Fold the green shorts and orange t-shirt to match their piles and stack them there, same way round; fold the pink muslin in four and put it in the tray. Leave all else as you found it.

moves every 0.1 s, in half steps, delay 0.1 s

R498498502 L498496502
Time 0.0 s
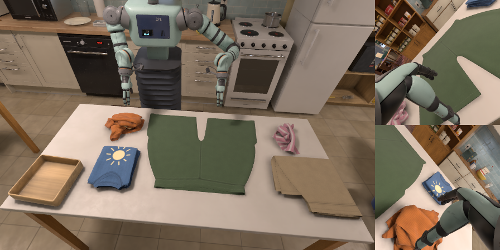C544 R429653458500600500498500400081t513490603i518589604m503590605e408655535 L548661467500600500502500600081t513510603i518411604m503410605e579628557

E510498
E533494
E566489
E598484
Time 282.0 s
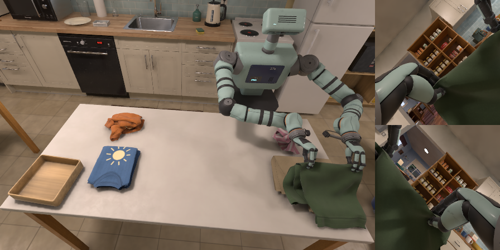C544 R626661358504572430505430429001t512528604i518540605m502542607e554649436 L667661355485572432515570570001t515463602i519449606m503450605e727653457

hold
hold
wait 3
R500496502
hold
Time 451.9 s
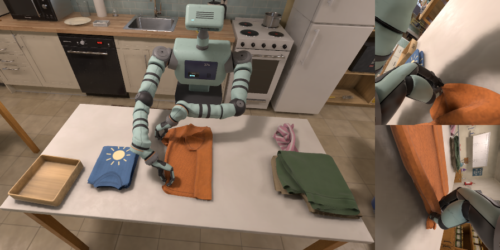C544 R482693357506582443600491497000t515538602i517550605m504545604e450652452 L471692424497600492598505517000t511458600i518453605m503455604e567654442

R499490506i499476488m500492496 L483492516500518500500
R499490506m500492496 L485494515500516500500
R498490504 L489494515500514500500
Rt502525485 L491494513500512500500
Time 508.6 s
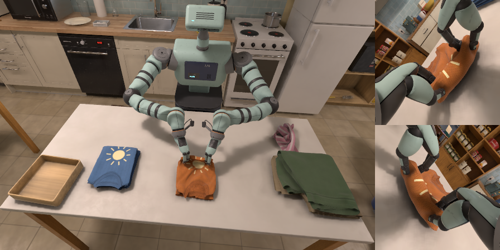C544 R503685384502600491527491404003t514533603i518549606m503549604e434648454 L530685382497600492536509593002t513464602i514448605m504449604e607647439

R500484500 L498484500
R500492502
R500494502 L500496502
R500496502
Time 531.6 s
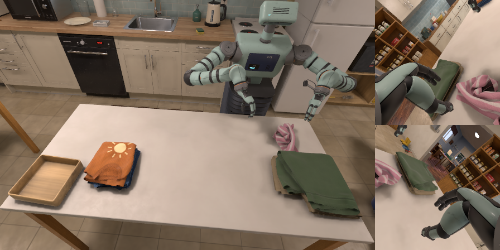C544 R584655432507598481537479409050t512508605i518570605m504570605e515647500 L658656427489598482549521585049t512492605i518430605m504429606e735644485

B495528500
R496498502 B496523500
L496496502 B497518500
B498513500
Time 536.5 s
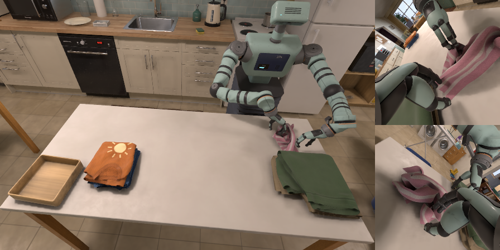C544 R626687432504600497586495448033t512516604i518562605m504562605e551663491 L651686406495600500600505502033t513483605i518438605m504438605e706649470

R504520502 L494522504
R504520502 L494522504
R502520500 L496522504
R502518500 L496518504
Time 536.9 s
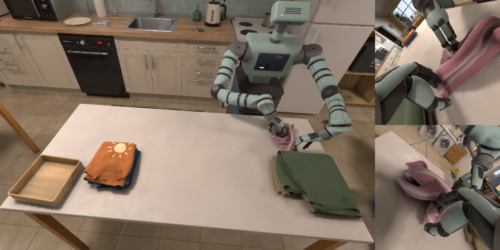C544 R627692431504600498586495448033t512516604i518562605m504562605e552665492 L650692406496600501600504502033t513483605i518438605m504438605e704651470

R502514500 L496512504
R502510502 L496508504
R502504502
Rm500500501
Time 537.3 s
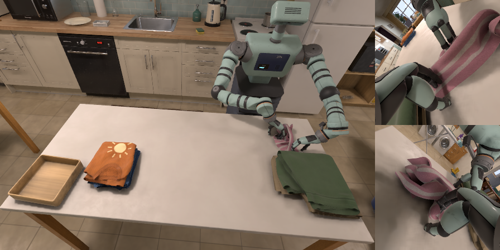C544 R627695431504600497586495448033t512516604i518562605m504562605e553666492 L649695406496600500600504502033t512484605i518438605m504438605e703652470

hold
Lt501499500
hold
Rt501501500
Rt501503500i500499500m500499500 Lt501497500i500501500m500502500
Rt501506500i500497500m500498500 L500500502t501494499i500503499m500501500
R502502500t502514498i500492499m500496499 L498500502t501487497i499508498m500503499
R504502500t503524493i500485496m500492497 Lt502476493i499514496m500506498
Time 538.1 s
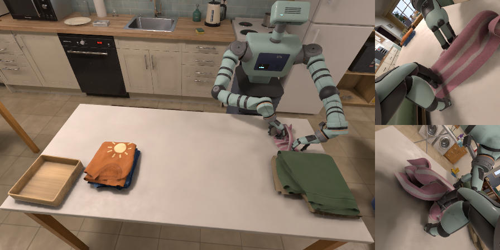C544 R627695431504600497586496448030t512517604i518560605m504560605e553666492 L649695406496600500600504502030t513482604i518440605m504439605e702652470

R504502500t503526491i500484495m500490497 L498498502t502476493i499514497m500508498
R502498500t502520492i499486495m500491498 L498496502t502478492i500514496m500509498
R502496502t501510497i499493498 L498494504t502483493i500512496m500509498
R502496502t501511496i499491498m500495500 L496494506t502488495i500511496m500508499
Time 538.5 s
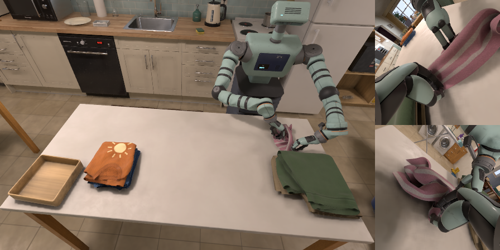C544 R628695430504600498586496448000t514536600i517548602m504550602e554666492 L649696406496600501600504502000t514459598i517453602m504448603e702652470

Rt501513495i500489497m500495500 Lt501493497i499510497
R504498500t501511496 L498498504t501496499i499509497m500503500
R504498500t502513494i500488495m500495499 L498498502t502494498i499510497m500503500
R502498500t502521489i499483492m500493498 L498498502t503485492i499517493m500506498
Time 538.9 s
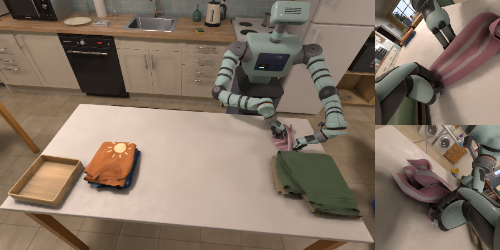C544 R629695430504600497586495448000t514537601i517548604m504546603e554666491 L648695406496600500600504502000t513458599i517453603m504453603e702652470

R502498500t503522488i499481492 L496496504t504483490i499518492m500507498
Rm501494498 L496496504t504483490i498518491
R504498502t502523487i496481491m501494497 Lt504483490i497516492m501506498
Ri497480490m501493497 L498496504t500509506i499499503m500500503
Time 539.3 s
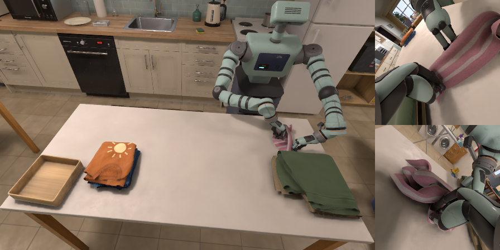C544 R629695430504600497586495448000t514537601i519547604m504543603e555666491 L647696406496600501600504502000t512456599i519458603m503456603e701652470

R502498500t503524486 L496496504t501508506m500501503
R502498500i498479490 Lt501506505i499503501m500502502
R502498500 L498498502t501500502i499507498m500505500
R502498500t503525486 Lt501497501m500506500
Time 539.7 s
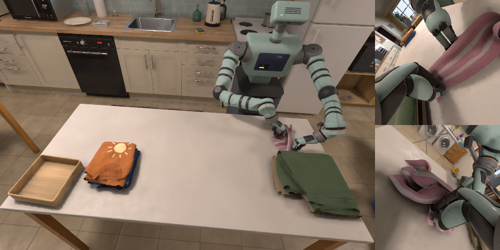C544 R629695429504600497586495448000t514537602i518547605m505543603e555666491 L647695406496600500600504502000t512463604i518456606m503457606e700651470

Rm499493497 Lt502489496i499510496m500504498
Ri498479489 Lt504475488i497519490m501509495
L500496504t506463479i496526485m502513492
Rt504526485i498478489m501493496 L500496504t506466480
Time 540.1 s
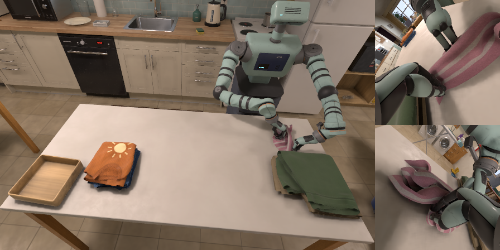C544 R630695429504600498586495448000t513538602i518547605m503542603e556666491 L647695406496600500600504502000t511459604i518460605m503460605e700651470

hold
hold
hold
Ri498477488m502493497
hold
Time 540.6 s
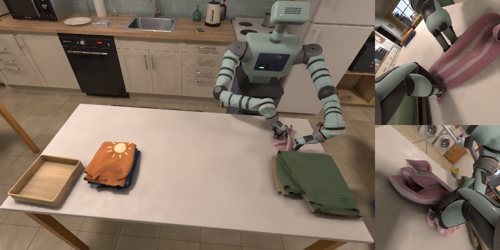C544 R630695429504600497586495448000t513538602i518547605m503542603e556666491 L647695406496600501600504502000t511457603i518461604m503460605e700651470

hold
Rm501492496
hold
hold
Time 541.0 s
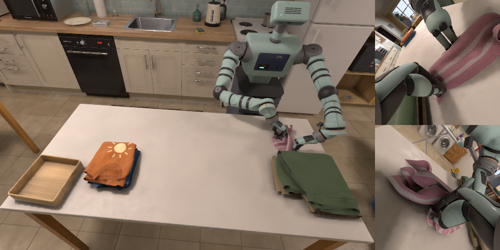C544 R630695429504600497586495448000t514538602i519547605m506542604e556666491 L647695406496600500600504502000t511457603i518461604m503460605e700651470

hold
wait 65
R498494502 L502492504
R496488504 L502486506
R494484504 L502482506i496521487
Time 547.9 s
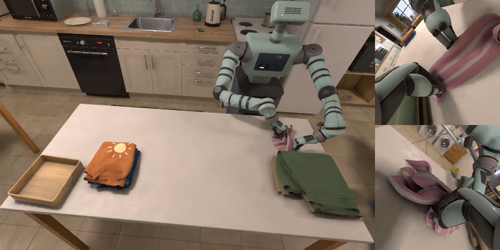C544 R629694429504600497586495448000t514538602i519547605m506542604e555666491 L647694406496600500600504502000t511457603i518462604m503460605e701651470

R492478505 L505478508
R488474505 L507474508
R488472503 L507472508t501506501i500497501m500498500
R490474503 L505474508
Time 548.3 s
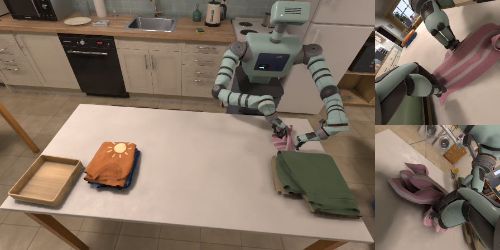C544 R627690430504600497586495448000t515538602i519547605m506542604e553663490 L648689406496600500600504502000t511458604i518461605m503460605e704651470

R490476503 L505478508t500506500i501497501
R492480505 L504480506t500502500i501501500
R494486504 L502484504t500501499
Lt500500499i500502499
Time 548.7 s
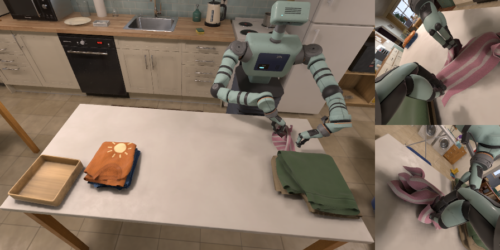C544 R625686430504600497586495448000t515538602i519547605m506542604e551661490 L648686407496600500600504502000t511460603i520458606m503459605e705650470

Lt500502500i500501500
R500496502 Lt500501500i500501500
L502496504t500499500i500502500
hold
hold
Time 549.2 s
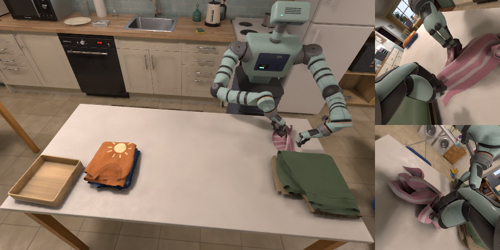C544 R625686430504600498586495448000t515538602i519547605m506542604e551661490 L649686407496600500600504502000t512461602i520459605m503459605e706650470

Lt500501500i499500500
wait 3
Lt499500499i500502499
hold
Lm499500500
L498498502t499503501i500498501m499497501
L494500500t499512502i501491503m499490502
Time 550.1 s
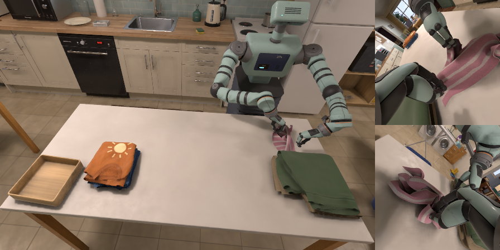C544 R625686430504600498586495448000t515538602i519547605m506542604e551661490 L649686407496600501600504502000t511461602i520458605m502458605e705650470

L494500500500498500500t499520502i501482502m499485501
L494500500t500520501i501485500m501487499
L494500500t501513500i499487499m501488499
L494500500498498500500t501506500
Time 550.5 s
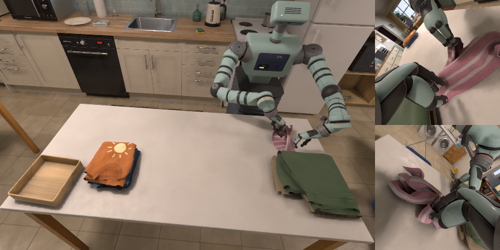C544 R625686430504600498586495448000t515538602i519547605m506542604e551661490 L647687406496600501600504503025t511481604i521443607m502443605e703649469

L494500500i498496498m501496500
L494500500i498499499
L494500500500498498500t501500501
L494500500
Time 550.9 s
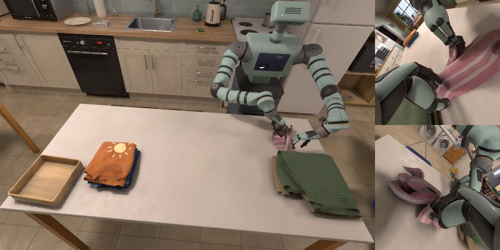C544 R625686430504600498586495448000t515538602i519547605m506542604e551661490 L646688405496600500600504504031t511483604i518439606m503439605e702649469

L494500500t501499501
L494500500t501499500
L496498502500498500500
hold
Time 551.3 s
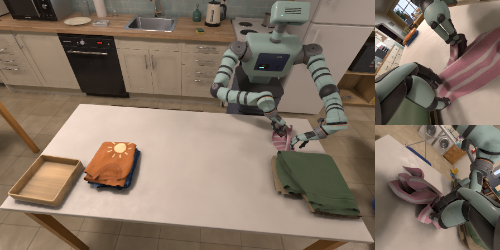C544 R625686430504600498586495448000t515538602i519547605m506542604e551661490 L644688405497600500600503505030t512482604i518439605m503439605e700649469

hold
L500500504
L498504502
L496508502
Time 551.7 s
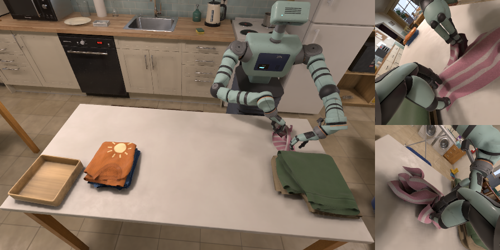C544 R625686430504600498586495448000t515538602i519547605m506542604e551661490 L644689405497600500600503505030t513482604i518439605m503439605e700649469

L496512502
L496514502
L494514502
L494514502
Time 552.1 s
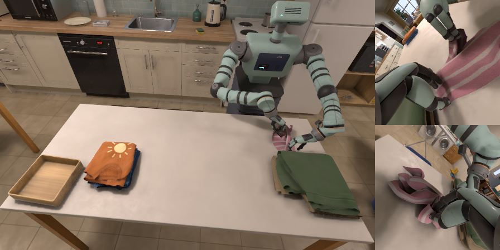C544 R625686430504600498586495448000t515538602i519547605m506542604e551661490 L643693404497600500600503505030t513482604i518439605m503439605e697649469

L494512502
L496508502
L498504502
hold
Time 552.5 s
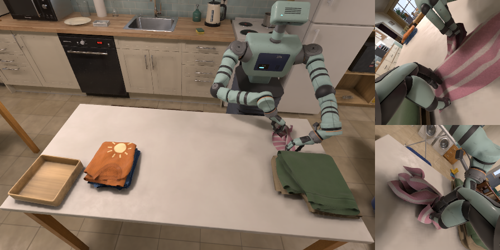C544 R625686430504600497586495448000t515538602i519547605m506542604e551661490 L642695404497600500600503505031t513482604i518439605m503439605e695649469

hold
hold
Lt500497500i499503500m500502500
Lt500489498i499508498m500504499
Lt501481495i499513497m500507498
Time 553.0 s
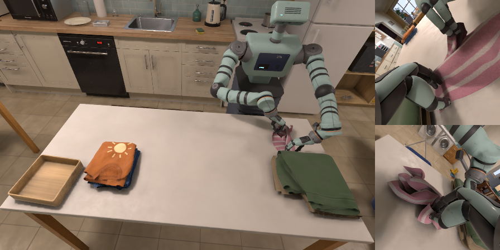C544 R625686430504600498586495448000t515538602i519547605m506542604e551661490 L642695404497600500600503505026t513480604i517442605m503441605e694649469

Lt501482495i500512497m500507498
L500498506i500508498m500506499
Lt499512503i501492502m500497501
L502496506t499515505
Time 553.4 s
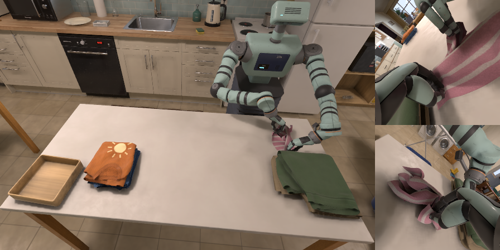C544 R625686430504600498586495448000t515538602i519547605m506542604e551661490 L641696404497600500600503505003t514465600i517452603m503447604e694649469

hold
Lt500506502i500498501m500499501
Lt500504501
Lt500499500i499500500m500499500
Lt501492498i500504499m500502499
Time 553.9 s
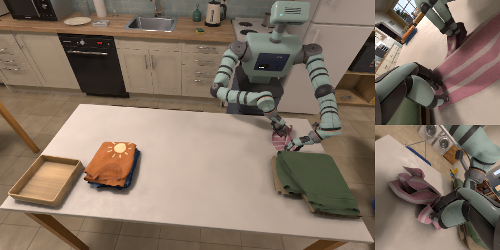C544 R625686430504600498586495448000t514538602i519547605m506542604e551661490 L641695404497600500600503505019t513476604i518444605m503443605e694649469

Lt501485496i500509498m500504499
Lt502481493i500511496m500506498
Lt502478490i499514494m500508497
Lt502485493i499510496m500507498
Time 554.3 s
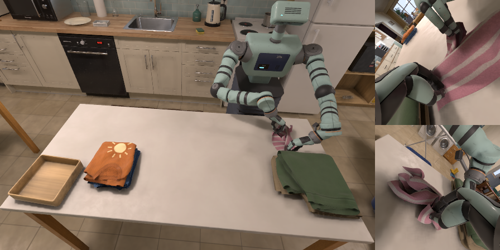C544 R625686430504600498586495448000t515538602i519547605m506542604e551661490 L642696404497600500600503505000t514459599i518453602m503449603e695649469

Lt501490496
Lt500512506i500497503m500499503
Lt500509506i501498502m500500503
Lt500507505i501500502
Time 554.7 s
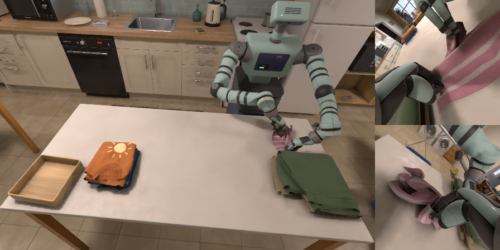C544 R625686430504600497586495448000t515538602i519547605m506542604e551661490 L642696404497600500600503505000t513464603i517451605m503451604e695649469

Lt500500502i500502501m500503501
Lt500498501i500504500m500504500
Lt500497500i500506500m500505500
Lt500495500i500506500m500505500
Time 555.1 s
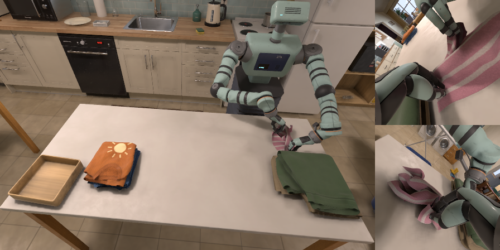C544 R625686430504600497586495448000t515538602i519547605m506542604e551661490 L642695404497600500600503505000t513464605i518454606m503455605e695649469

Li500506499m500505500
Li500507498m500506500
Lt501485494i499513495m501506497
Lt504471487i497520491m501509495
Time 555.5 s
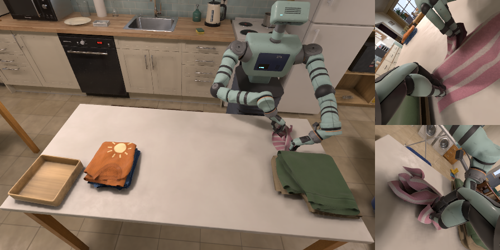C544 R625686430504600498586495448000t515538602i519547605m506542604e551661490 L641695404497600500600503505000t512463605i519458606m503461606e694649469

Lt506462478i495525485m502512492
Li494523486
hold
Lt507468480
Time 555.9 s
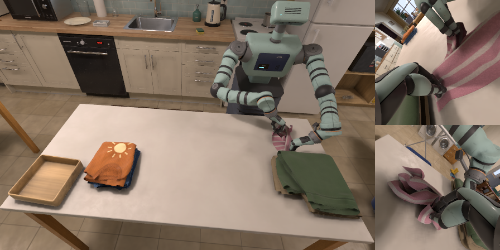C544 R625686430504600498586495448000t515538602i519547605m506542604e551661490 L641696404497600500600503505000t511455603i518462604m503463604e695649469

Lm502510494
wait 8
Lt507471482
hold
hold
Lt506472482
Lt507474483i496520488m501505497
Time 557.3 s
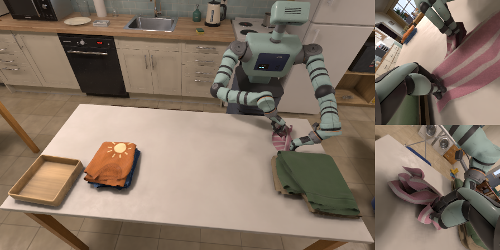C544 R625686430504600498586495448000t515538602i519547605m506542604e551661490 L642696404497600500600503505000t511451601i518462604m504467602e695649469

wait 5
L502492506
L504488506
L505482508
L505476510
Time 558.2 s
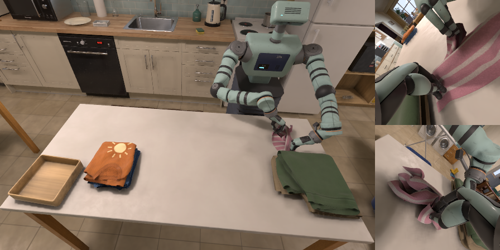C544 R625686430504600498586495448000t515538602i519547605m506542604e551661490 L642694404497600500600503505000t511451601i518462604m504467602e696650469

L507474510
L509472509t502512504i500496501m499491504
L507474510t501513504i500496500m499491503
L507476508i501497499m499491503
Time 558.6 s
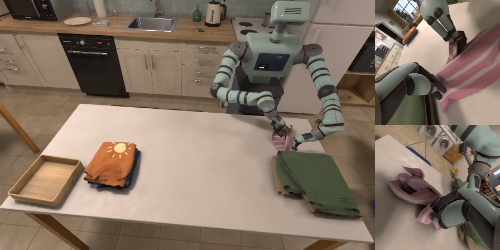C544 R625686430504600498586495448000t515538602i519547605m506542604e551661490 L643689405497600500600503505000t511453602i518460605m504467601e700650469

L505480508i501498499
L502486506t500507503i501500500m499493504
L502492504i501501500m499494503
L502494504t499507502
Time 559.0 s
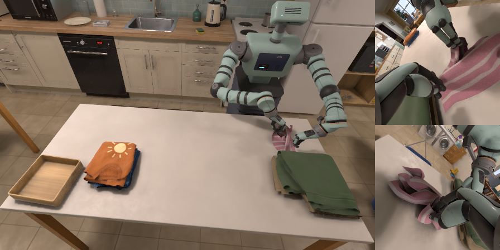C544 R625686430504600498586495448000t515538602i519547605m506542604e551661490 L644686406497600500600503505000t512453602i519459603m504465601e701649469

Lt498511503i501498501m498493504
hold
Lt498507502i500500501m499495503
Lm499495503
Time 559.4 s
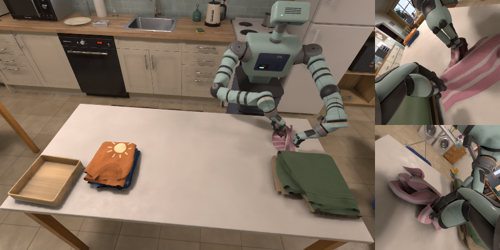C544 R625686430504600498586495448000t515538602i519547605m506542604e551661490 L644686406497600500600503505000t512454602i520459604m503464601e702649469

Lt497507502i501500501
hold
Lt497507502
Lt497508502m499494503
hold
Lt496507502
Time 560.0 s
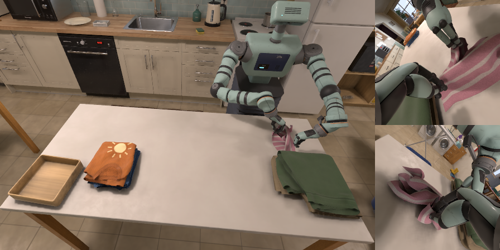C544 R625686430504600498586495448000t515538602i519547605m506542604e551661490 L644686406497600500600503505000t513454601i522460605m504464601e702649469

Lt496506502m499494503
hold
Li501500500
hold
Lt496509503i501498501
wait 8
Lm500494503
hold
Lt495508502
Lt495508502
Lm499494503
Lt495507502i500501500
hold
hold
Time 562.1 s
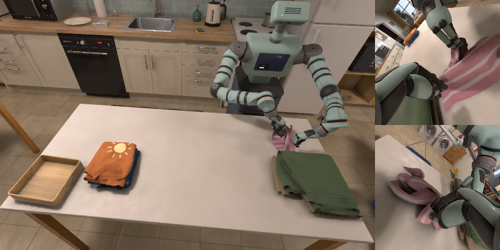C544 R625686430504600498586495448000t515538602i519547605m506542604e551661490 L644686406497600500600503505000t513455601i522459605m504464601e702649469

hold
Li500499500
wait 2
Lt495505501i501500500m499495503
R498492502t502522487i497481490m498494496 L504490504t495508502i501498501m499493504
R494486502t500504497i499496497m498505500 L509480507498498500500t495518503i502491502m499487504
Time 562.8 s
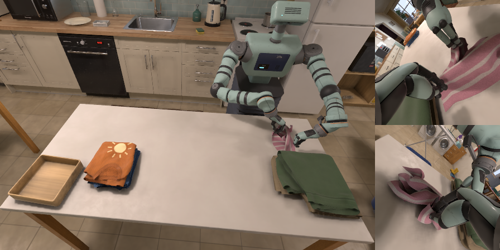C544 R625685430504600498586495448000t514538602i519547605m506542604e551661490 L644686406497600500600503505000t513455601i523459605m504464601e702649469

R488476505t498481502i499515500m498517501 L515470513498494502500t495526503i501480502m499476504
R481468507t498472503i499520500m499524502 L521460518500492502500t495529503i501478501m499471504
R477464510t499471502i499521500m499522501 L528454522500490502500t497523501i499482500
R473462508t500484501i499511500 L530456528500490502500t500512500i499490498m501490500
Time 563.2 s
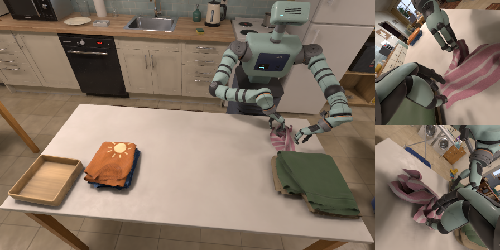C544 R621680431504600497586495448036t513516605i518565605m504563605e547658490 L649678409496600499599504511032t508482604i524437607m503438605e711650470

R471462508500502500500t500495500m499505500 L528466532502490502500t502506500i498496498
R471464508500504498500 L527478536502492502500t502502500i498499499
R471468510498506496500 L527486540t502501500i497500499
R469470510498510496500 L527490544500496500500i497500500
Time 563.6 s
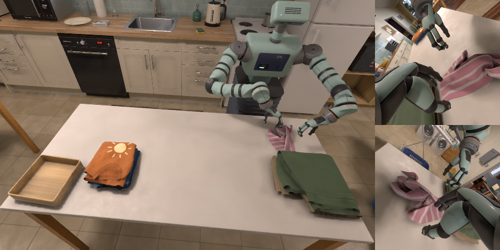C544 R614672432505600496584493446045t513510605i517569605m503568605e541654492 L655673416495600499598505517041t510488604i521434606m504435604e723651474

R469470510498510496500 L526492548502494500500m500500501
R469472510498508496500 L524492554502496500500t501500500
R469474508498508496500 L524494558502496500500i499500500
R469476508498510496500 L523494560502496500500
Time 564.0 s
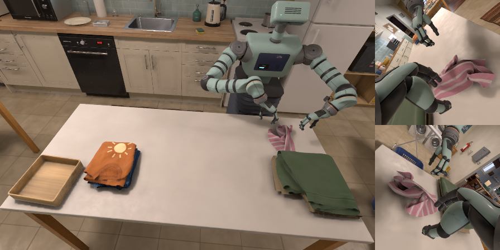C544 R607667434508599494580490440045t513510605i517569605m503568605e535652496 L660672428495600498598505521041t511488604i519434606m504434605e734653480

R471480510498508496500 L521494563t501499501i499501500
R473484510498508496500e483502517 L519496561502498502500
R477486508498506498500e489504513 L516498553502496500500
R482490505498504498500 L511498541t501500500
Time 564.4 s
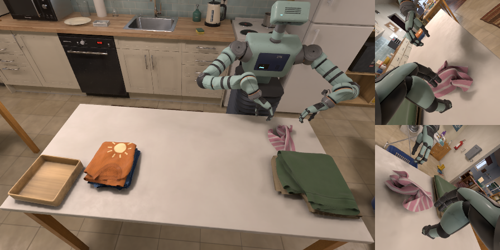C544 R601664436510599491576487436045t513511605i517569605m503568605e530651500 L664672440495600498597505523040t512487605i518435606m504434605e744653487

R488492505 L506496526
R494496502500502500500 L503496510
hold
L500498502
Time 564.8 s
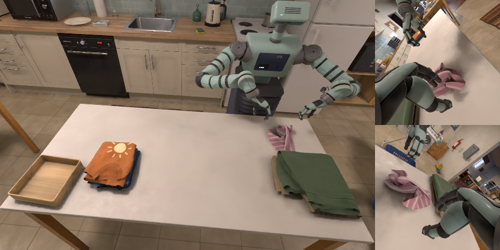C544 R600663436511599491574486435045t513511605i517569605m503568605e529651501 L665672443495600499597505524040t513487605i518435606m504434605e745653488

hold
L496500506496502500500t500498500i500501500m500501500
L489504511488508499500
L483508513484512495500t500497500i500502500
